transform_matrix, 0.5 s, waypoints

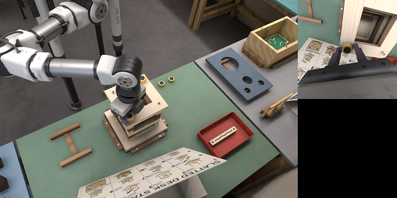R 663 -73 208, 0 0 -100, -39 92 0, 42. Base. Camera 980 -242 841, -45 34 -83, 53 84 6
matrix: -0.921 -0.388 0.000 0.663 -0.388 0.921 0.004 -0.073 -0.002 0.004 -1.000 0.208; gripper: 0.042
base: 0.000 0.000 0.000

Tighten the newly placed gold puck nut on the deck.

matrix: -0.918 -0.395 0.001 0.663 -0.395 0.918 0.004 -0.073 -0.002 0.003 -1.000 0.207; gripper: 0.002
